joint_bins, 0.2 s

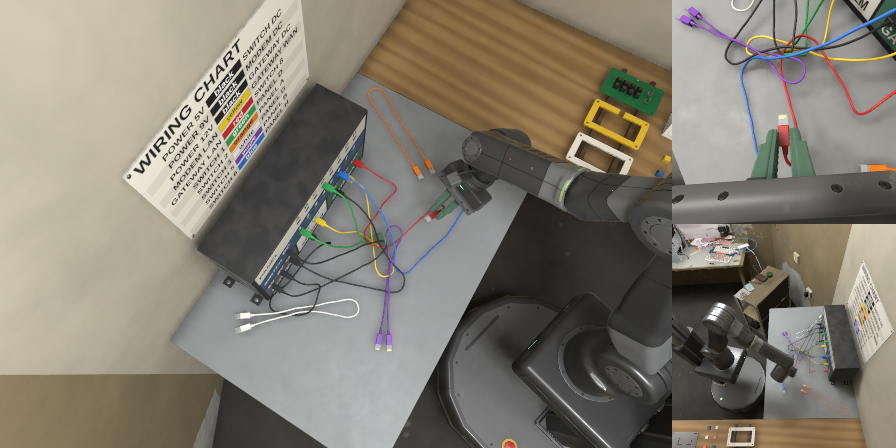R joints 4 36 87 37 58 -105, 542 28 847, 10 51 -86, 98 -18 0, 12. Torso joints 358. Base. Camera 436 434 1878, 23 -20 -95, -68 -73 -1

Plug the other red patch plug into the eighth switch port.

127 123 132 131 104 169 15 128 128 128 128
